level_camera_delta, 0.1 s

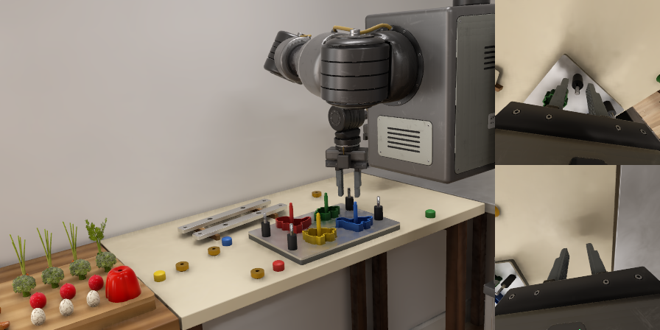R 380 415 1588, 0 100 0, 80 0 60, 34. L 241 441 1382, 0 100 0, 89 0 -46, 34. Base. Camera 1347, -2 24 97, 100 8 0

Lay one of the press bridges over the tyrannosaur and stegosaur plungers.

R500500500 L495474500500501500508 B500500500
